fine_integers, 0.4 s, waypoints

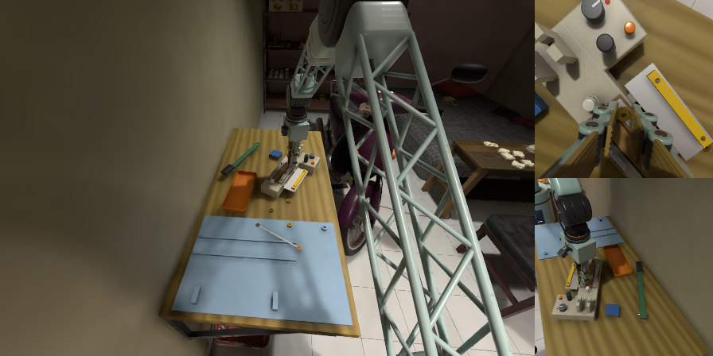R 913 166 94, 0 0 -100, -95 -31 0, 19. Camera 63 217 760, 73 6 -68, 9 -100 0
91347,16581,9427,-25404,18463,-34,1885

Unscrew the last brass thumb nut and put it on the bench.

91336,16583,9424,-30029,9170,-18,0
